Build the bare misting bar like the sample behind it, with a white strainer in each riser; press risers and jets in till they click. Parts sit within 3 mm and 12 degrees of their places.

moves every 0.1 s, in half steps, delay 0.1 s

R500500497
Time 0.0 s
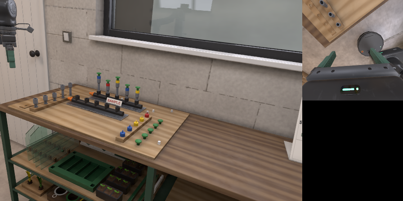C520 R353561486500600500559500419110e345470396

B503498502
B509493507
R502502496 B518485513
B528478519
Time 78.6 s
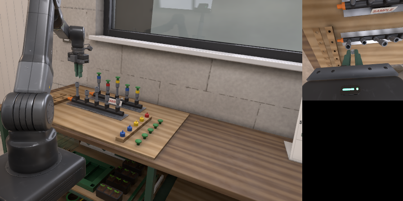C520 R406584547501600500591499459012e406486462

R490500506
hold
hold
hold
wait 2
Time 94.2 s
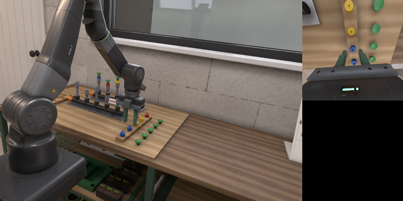C520 R489613474499600500591500459039e446479442

R499524498
R499532498
R497532499
R497524499
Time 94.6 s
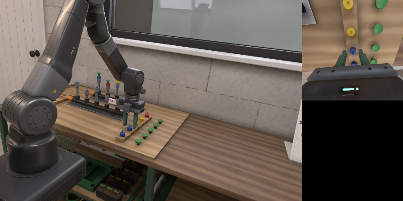C520 R489619474499600500591500459039e448481445

R499516498
R499506498
hold
R497498499502500499461
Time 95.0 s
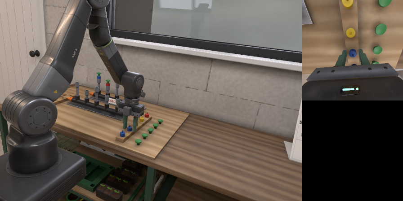C520 R489622474499600500591500459039e450484448

hold
hold
hold
hold
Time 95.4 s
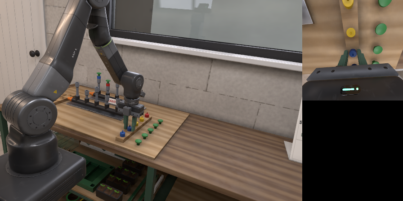C520 R489622474500600500591500459022e450483448

hold
R499496498
R499484498
R497468499
R490444506
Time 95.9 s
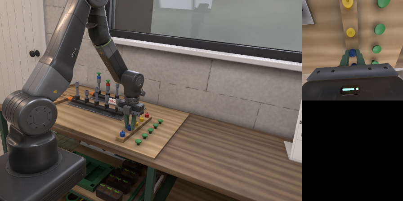C520 R489620474500600500591500459021e450483447

R480426515
R463418531
R447422544
R434432555
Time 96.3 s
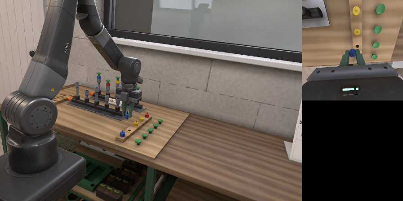C520 R484604479500600501591500459021e441477438

R428442560
R425452566
R424460566
R422466569500500500500
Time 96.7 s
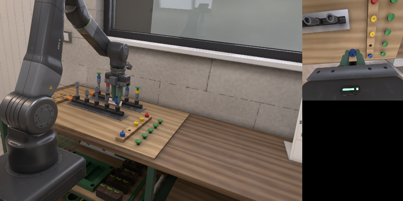C520 R468593492500600500591500459021e430473434

R421468570
R421472570
R421476570
R421480570
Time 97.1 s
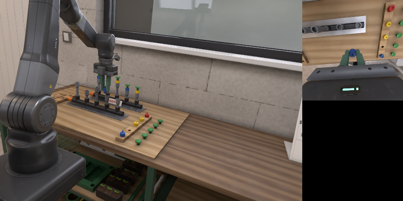C520 R451586507501600500591499459021e424473437

R419482570
R419484570
R419488570
R419490570
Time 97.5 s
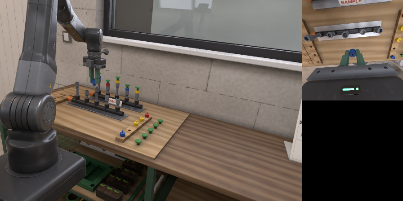C520 R434583523501600500591499459021e418476444

R419492570
R418496569
R420500568
R428502562
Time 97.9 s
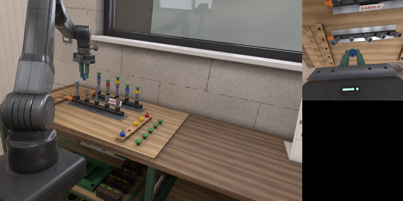C520 R416582538501600500591499459021e411481454

R441504551
R460504534
R475502519
hold
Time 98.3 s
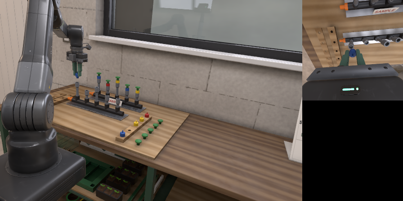C520 R405583548500600500591500459021e405487463

R498498501
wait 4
R503498497
R505498496
hold
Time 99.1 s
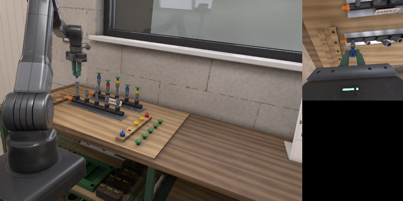C520 R404583549500600500591500459021e405487463

hold
hold
R501514497
R501532497
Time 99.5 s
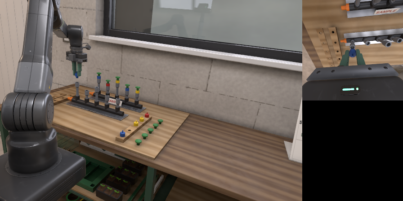C520 R404583549500600500591500459021e405487463

R501534497
R501524497
R500516496
R500518496
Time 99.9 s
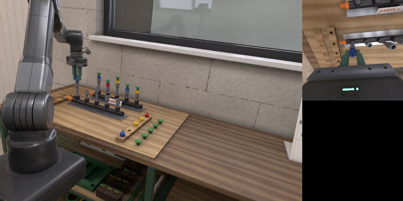C520 R404590549500600500591500459021e404489466

R501524497
R501528497
R501526497
hold
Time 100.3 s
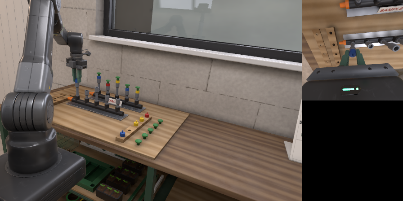C520 R404592549500600501591500459021e404490467

hold
R501510497
R503498497
R503494497
hold
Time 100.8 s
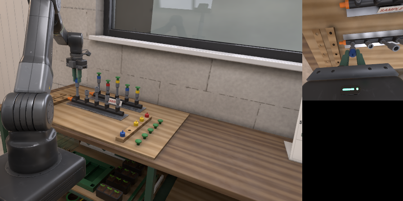C520 R404592549500600500591500459021e404490467

hold
R500494496500500500511
hold
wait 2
R501498497
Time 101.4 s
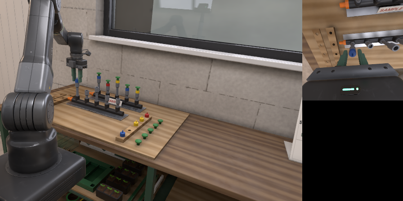C520 R404591549500600501591500459032e404489466

hold
R501484497
R501458497
R513448495500500500507
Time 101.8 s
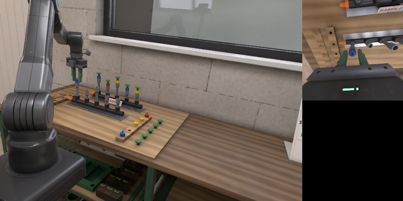C520 R404590549500600500591500459032e404489466

R534460488
R563482478
R587496470
R604508463
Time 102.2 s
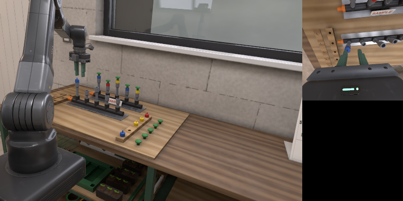C520 R411583547500600500591500459033e408486462

R608516462
R606518463
R605520465
R605524465
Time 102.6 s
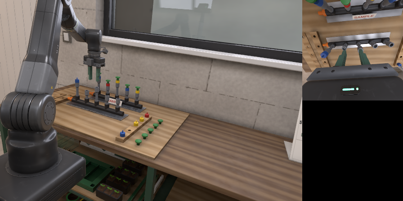C520 R433586540500600500591500459039e417484459

R605526465
R604528463
R604530463
R603532466
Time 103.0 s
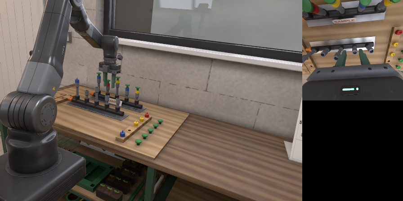C520 R456591533500600500591500459039e427484459

R603532466
R603534466
R601536467
R599538468
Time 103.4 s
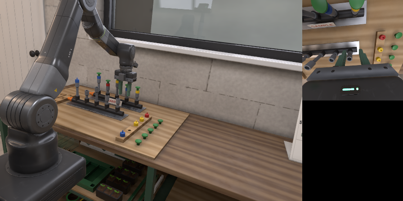C520 R478599526500600500591500459039e438487461

R598542466
R591542469
R577540472
R559532480
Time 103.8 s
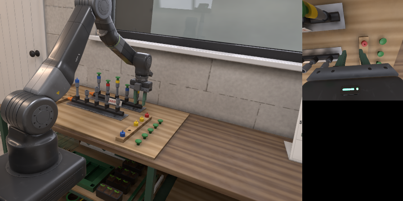C520 R499608519500600500591500459039e450493463

R538522487
R518510492
R507502495
hold
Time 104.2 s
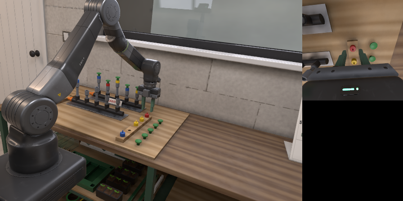C520 R509613516500600500591500459039e457497465

hold
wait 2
R498500501
R496500502
R494498500
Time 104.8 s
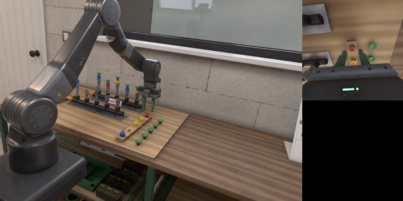C520 R509613516500600500591500459039e457497465

hold
hold
hold
R501512497
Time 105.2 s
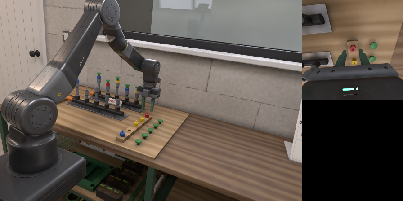C520 R508613516500600500591500459039e456497465

R501526497
R499534498
R499532498
R499524498
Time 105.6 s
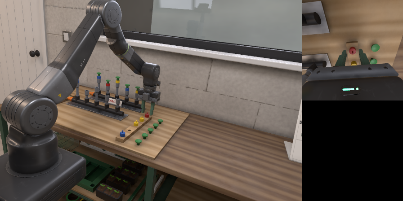C520 R508619516500600500591500459039e458499467

R499514498
hold
hold
R497498499500500500461
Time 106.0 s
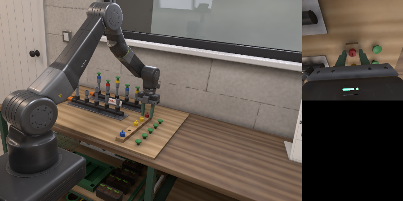C520 R508622516500600500591500459039e459501468

hold
hold
hold
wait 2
R499496498
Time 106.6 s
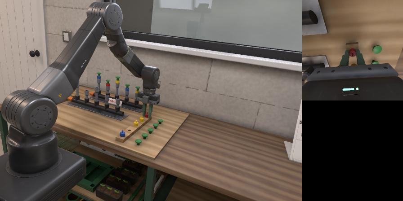C520 R508622516500600500591500459021e459501468

R499484498
R497468499
R486444504
R469424509
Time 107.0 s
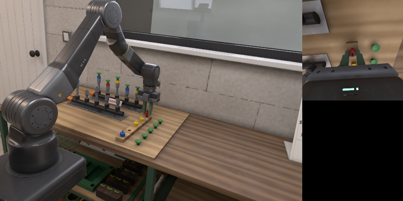C520 R508617516500600500591500459021e458499467

R445416514
R426420520
R412432523
R407440526
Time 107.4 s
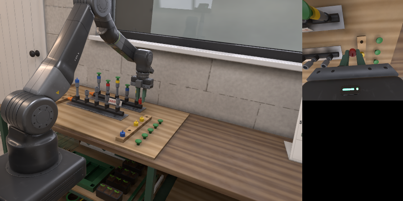C520 R496600520500600500591500459021e448491461

R401448528
R399454527
R397462528
R395466528
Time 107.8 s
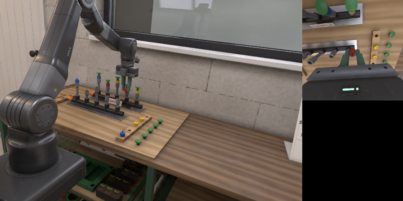C520 R475590526501600500591500459021e436484457

R393472529
R393474529
R393482529
R391490530
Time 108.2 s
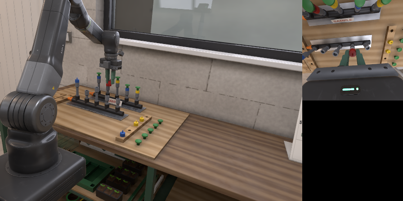C520 R452584532500600500591500459021e426482455

R391500530
R395508528
R409522525
R428530519
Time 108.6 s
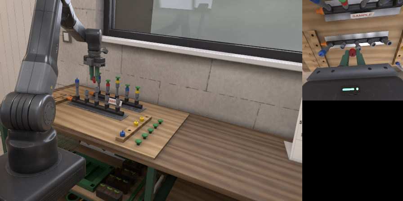C520 R429585539500600500591499459021e416483458

R453530511
R476522505
R491510499
hold
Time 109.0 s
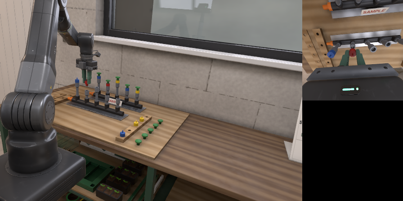C520 R420591542500600500591500459021e411486462

hold
hold
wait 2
R505500496
hold
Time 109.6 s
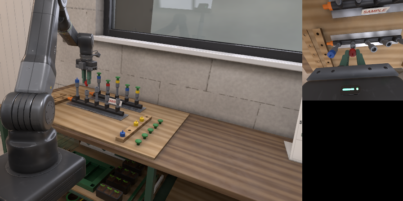C520 R420591542500600500591500459021e411486462

hold
hold
R499514498
R498528496
R498532496
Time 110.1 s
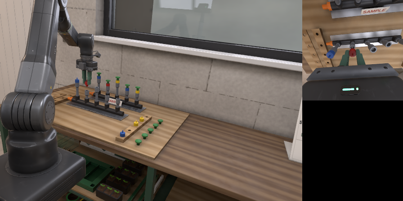C520 R420592541500600500591500459021e411486462

R501522497
R501518497
R501520497
R501526497
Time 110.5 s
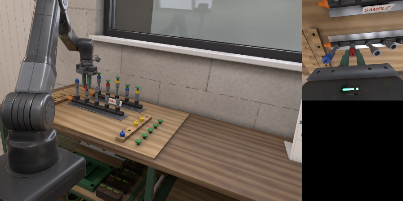C520 R420598541500600500591500459021e411488465

R501528497
R501524497
hold
hold
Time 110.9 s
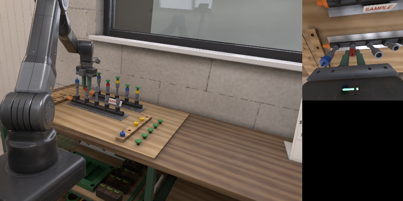C520 R420600541500600501591500459021e411488466

R501510497
R501496497
R501494497
hold
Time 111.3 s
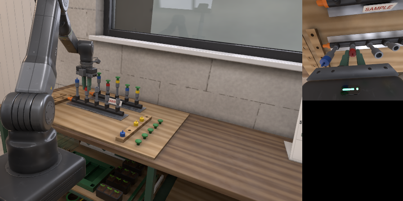C520 R420600541500600500591500459021e411488466

hold
R501494497500500500511
hold
hold
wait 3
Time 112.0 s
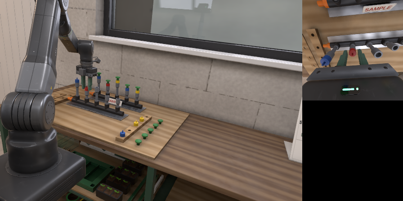C520 R420600541500600500591500459032e411488465

R501484497
R501458497
R511444491500500500507
R529448481
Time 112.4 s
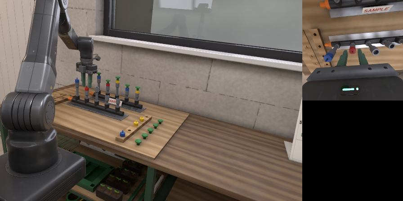C520 R420594541500600500591500459032e411487464

R555462471
R579478461
R596492454
R599498450
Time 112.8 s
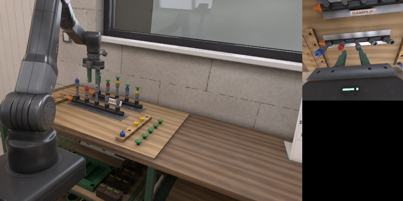C520 R433588535500600500591500459039e416483457

R596506449
R596512449
R597516451
R595520452
